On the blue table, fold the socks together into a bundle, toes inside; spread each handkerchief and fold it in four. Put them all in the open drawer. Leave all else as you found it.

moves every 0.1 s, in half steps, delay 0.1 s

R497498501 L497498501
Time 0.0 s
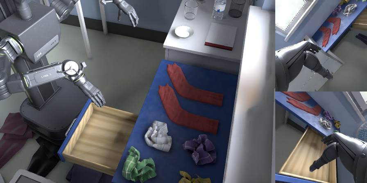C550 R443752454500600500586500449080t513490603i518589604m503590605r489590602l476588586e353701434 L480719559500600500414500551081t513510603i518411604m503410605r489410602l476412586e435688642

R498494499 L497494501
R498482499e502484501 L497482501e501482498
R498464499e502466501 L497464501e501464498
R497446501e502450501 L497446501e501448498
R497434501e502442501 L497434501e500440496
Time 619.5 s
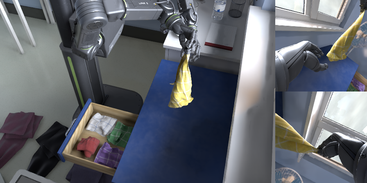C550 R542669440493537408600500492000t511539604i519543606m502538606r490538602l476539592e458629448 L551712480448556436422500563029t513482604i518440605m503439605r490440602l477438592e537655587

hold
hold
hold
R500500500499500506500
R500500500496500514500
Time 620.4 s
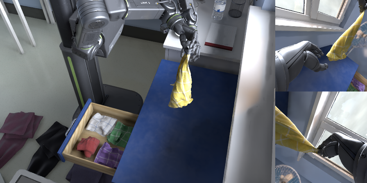C550 R542669439489533406599511493000t511539604i519543606m502538606r490538602l476539592e459629449 L551712480448556436422500563029t513482604i518440605m503439605r490440602l477438592e537655587

R503500499486498538500e523494531
R504502498486498538500
R504502498486498538500e523496531
R504502498486498538500e524496534
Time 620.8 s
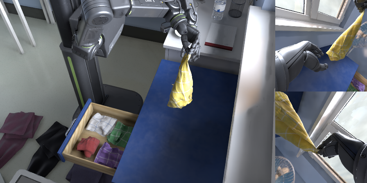C550 R543669439484523404595532492000t511540604i519543606m502538606r490538602l476539592e463628454 L551712480448556436422500563029t513482604i518440605m503439605r490440602l477438592e537655587

R504502498486498538500
R501500498486498538500e524498534
R501502498488498539500e523500535
R502500497489498538500e524500538
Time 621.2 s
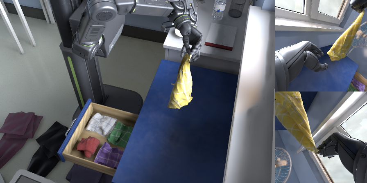C550 R544669438481511402585551490000t511540604i519543606m502538606r490538602l476539592e466628459 L551712480448556436422500563029t513482604i518440605m503439605r490440602l477438592e537655587

R503502499487498537500
R503502499488496535500e522502525
R503502499491494530500
R501500498494492522500
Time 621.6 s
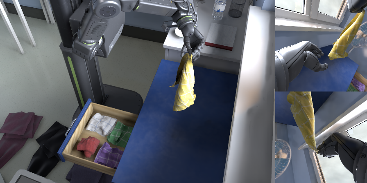C550 R544669438481500402573567486000t511540604i519543606m502539606r490538602l476539592e470628464 L551712480448556436422500563029t513482604i518440605m503439605r490440602l477438592e537655587

R500500500497494512500
hold
hold
hold
